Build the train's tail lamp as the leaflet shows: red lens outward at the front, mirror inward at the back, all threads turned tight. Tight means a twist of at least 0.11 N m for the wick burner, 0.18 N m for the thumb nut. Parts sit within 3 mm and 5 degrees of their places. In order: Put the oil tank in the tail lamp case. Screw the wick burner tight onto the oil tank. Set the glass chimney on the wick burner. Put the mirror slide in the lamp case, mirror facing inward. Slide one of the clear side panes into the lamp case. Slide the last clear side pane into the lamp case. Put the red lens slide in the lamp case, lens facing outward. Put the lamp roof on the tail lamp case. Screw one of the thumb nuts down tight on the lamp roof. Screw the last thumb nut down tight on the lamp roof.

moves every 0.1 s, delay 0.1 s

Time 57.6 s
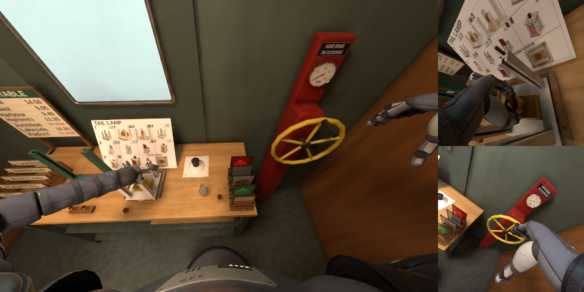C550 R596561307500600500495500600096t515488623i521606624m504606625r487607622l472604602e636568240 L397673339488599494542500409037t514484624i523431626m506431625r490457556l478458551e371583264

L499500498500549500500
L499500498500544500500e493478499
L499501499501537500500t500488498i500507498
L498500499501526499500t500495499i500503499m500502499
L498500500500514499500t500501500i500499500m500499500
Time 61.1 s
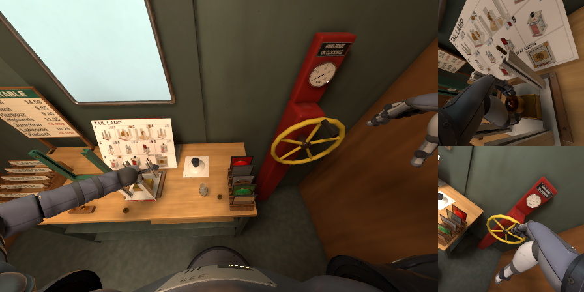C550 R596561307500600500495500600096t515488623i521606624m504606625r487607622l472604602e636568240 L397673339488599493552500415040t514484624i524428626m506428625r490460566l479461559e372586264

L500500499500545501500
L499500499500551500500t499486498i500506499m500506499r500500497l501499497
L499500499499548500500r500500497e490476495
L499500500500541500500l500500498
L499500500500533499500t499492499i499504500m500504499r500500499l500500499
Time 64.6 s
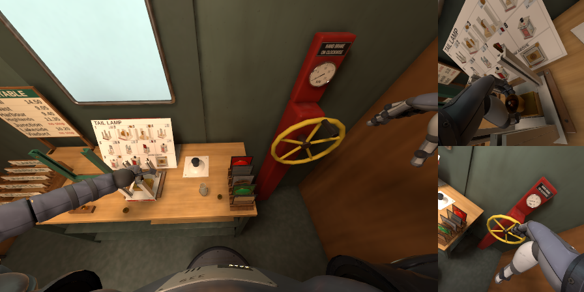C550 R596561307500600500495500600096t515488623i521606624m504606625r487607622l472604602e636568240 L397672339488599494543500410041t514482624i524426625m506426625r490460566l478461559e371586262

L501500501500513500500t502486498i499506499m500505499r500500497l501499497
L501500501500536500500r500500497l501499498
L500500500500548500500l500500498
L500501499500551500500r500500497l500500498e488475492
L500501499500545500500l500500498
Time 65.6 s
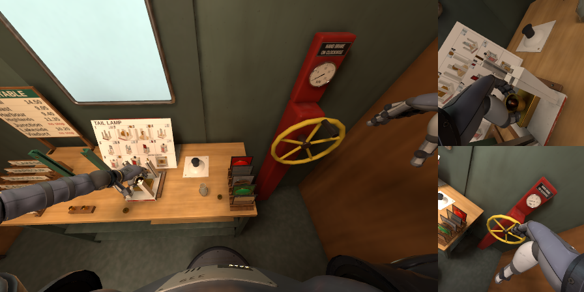C550 R596561307500600500495500600096t515488623i521606624m504606625r487607622l472604602e636568240 L397673339488599507453500412038t515481624i524427625m506428625r490460559l479460553e366572261

L500500500500477500500i500498500m500497500
L499500501500474500500e502515493
L500500502500467500500m500498500r500500502l500500502
L500499502500457500500t501497500i500501500m500501500r500500506l500501506
L500500501501454500500t501494500i500504500m500504500
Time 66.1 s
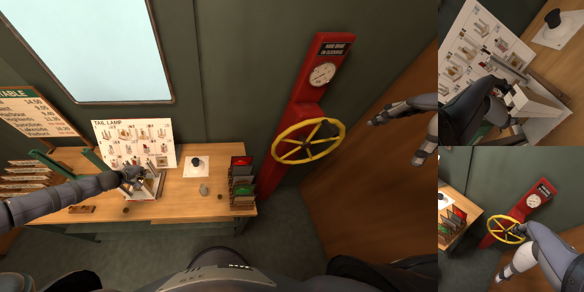C550 R596560307500600500495500600096t515488623i521606624m504606625r487607622l472604602e636567240 L397672339486599500493499400044t514484624i523424625m506425625r490460560l478460554e368579258

L500500501501458501500t501499500e514519516
L501500501500470501500i500504500
L501500501499483500500t502495499i500499500m500499500l501500500
L501500501499493500500t502489499i500501500m500501500r500499498l501500498
L501500501500498500500t502484498i500503500m500503499r500500497
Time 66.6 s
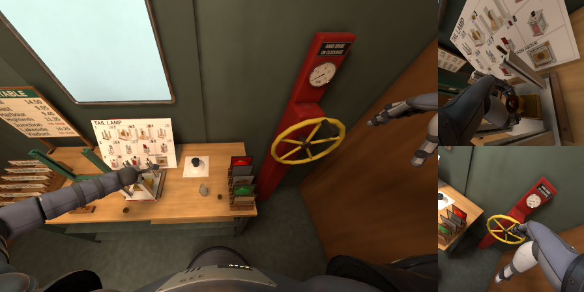C550 R596561307500600500495500600096t515488623i521606624m504606625r487607622l472604602e636568240 L397672339488599493553500415041t514484624i524428625m506428625r490460566l478461560e373588263

Lt502486498l501500497
Lt502486498i499506499m500506499r500500497
L499501501r500500497l501500497
L499501501500515500500r500500497
L500501500499535500500r500500497l500500498
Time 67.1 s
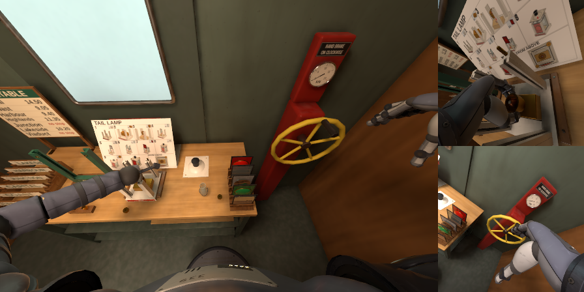C550 R596561307500600500495500600096t515488623i521606624m504606625r487607622l472604602e636568240 L397672339488599493555500416037t513481624i523428625m506429625r491460562l479461556e373588263

L500501499499548500500t503485498m500504499r500500497l500500498
L500501499500552500500
L500501499500547499500t501485497r499499498l500499498
L500501499500539499500e494475506
L500500500501530499500t500492498i500503499m500502499
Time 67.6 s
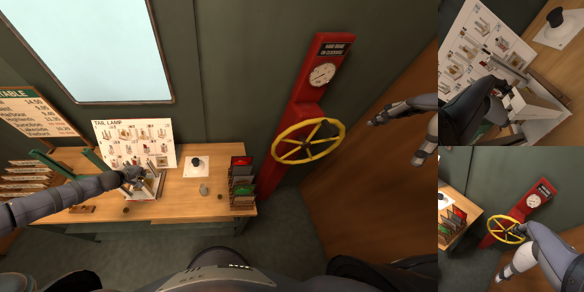C549 R596561307500600500495500600096t515488623i521606624m504606625r487607622l472604602e636568240 L398673339486599502480499402037t515481625i523428625m506429625r491460558l479460553e367578258

L499500501501518500500t501500500i500501500m500501500r501501501l500501501
L500500501500504500500t500502500i500499500m500499500
L500500500499488500500t500503500i500497500m500497500
L500500500500478500500t499503500i500496500m500496500
L499500500500474500500t500502500i500497500
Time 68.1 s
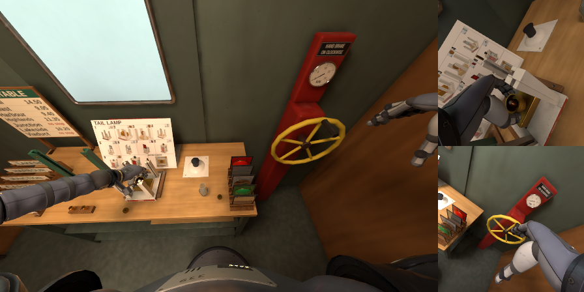C550 R596561307500600500495500600096t515488623i521606624m504606625r487607622l472604602e636568240 L398673339487599505460500408041t515484624i523427625m506428625r491461558l479461553e366574260

L500499501500467500500t500501500m500497500r499500502l501500502
L500500502500457500500t500498500m500501500r499499506l500500505e509520505
L500500502501454500500t500493500i500504500m500504500r499499507l500500506
L500500502501458501500t500494500
L501500501500469501500t501499500i500504500
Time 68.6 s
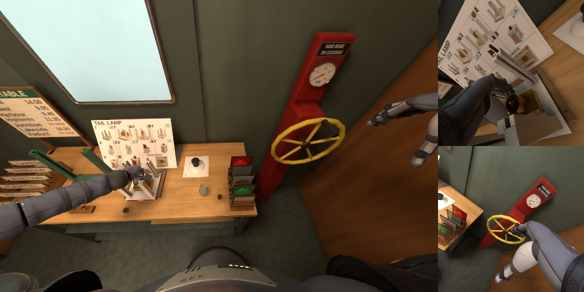C550 R596561307500600500495500600096t515488623i521606624m504606625r487607622l472604602e636568240 L397673339487599497525500403044t514484624i523424625m506426625r490460563l479461558e370584259

L500500501500482500500t501497500i500499500m501500500
L500500501499505500500t502492499i500501500m500501499r500500499l500500499
L500500500499530501500t502487498i500503500m500504499r500500497l501500497e488482491
L500500499500545501500t502485497i500505499
L499500499500551500500t500485497i500505499m500506499r500500497
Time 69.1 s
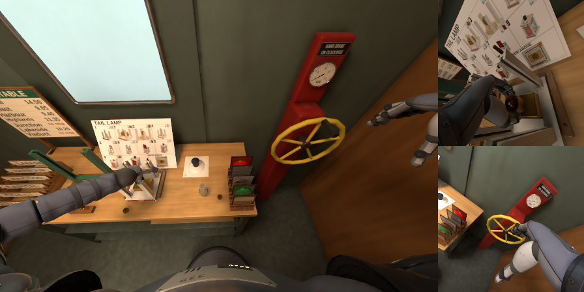C550 R596561307500600500495500600096t515488623i521606624m504606625r487607622l472604602e636568240 L397673339487599495535500406039t515482625i523428625m506429625r490460565l478461559e371586260

L499500499500548499500i499506499r500500497l501499497
L499500499500540499500m500507498
L499499500500531499500t500492499i499504499m500504499r500500499l500500499
L499499500501520500500t500499500i500501500m500501500r500500501l500501501
L499499501501506500500t500501500i501499500m500498500r500500502e500492506
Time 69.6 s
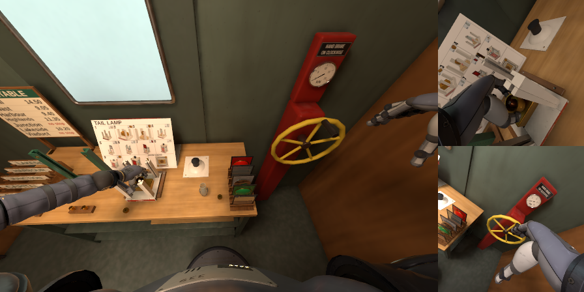C550 R596561307500600500495500600096t515488623i521606624m504606625r487607622l472604602e636568240 L398673339487599505459499409037t516481624i523428625m506429625r490460560l479460555e367574259

L500500500500490500500t500502500i500497500m500497500l500500502
L500500500500480500500i500497500m500497500l500500501
L500500500500475500500t500501500
L500499502500470500500t499500500m500497500r500500501l500500501
L500500502500460500500i500499500e508519504
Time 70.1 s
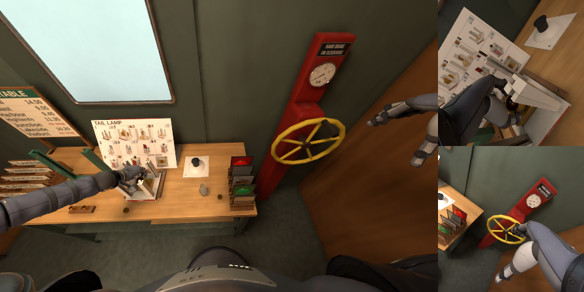C550 R596561307500600500495500600096t515488623i521606624m504606625r487607622l472604602e636568240 L397673339486599503476500403043t516484624i524425625m506426625r490460562l479461557e367578257

L500500502500454500500t499494500i500505500m500504500r500500504l500500503
L501499502501456500500m500505500r500500503
L501500500500466500500t500499500
L500500501500480500500t502495500i500499500m500499500l501500500
L500501501499500500500t502491498i499501499m500500499r500500498l501500498
